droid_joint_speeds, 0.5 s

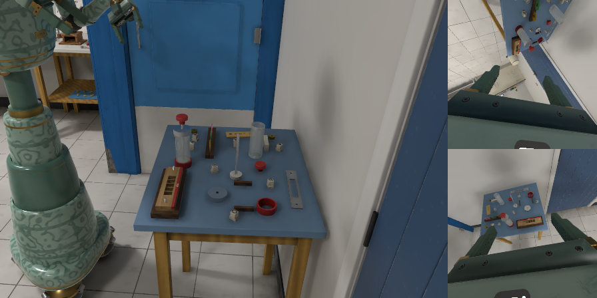R joints 27 64 -19 128 73 -82 -123, 479 -313 515, 76 16 -63, 20 -98 0, 110. L joints 0 21 -4 129 76 -89 -49, 403 157 385, 54 -60 -59, 78 9 62, 88. Torso joints 630. Base. Camera 1016 -1152 717, -16 85 -51, 98 20 3

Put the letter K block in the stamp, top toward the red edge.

[0.00, 0.00, 0.00, 0.00, 0.00, -0.01, 0.00, 0.00, 0.00, 0.00, 0.00, 0.00, 0.00, 0.00, 0.00, 0.20, 0.000, 0.144, -0.093, -0.065]
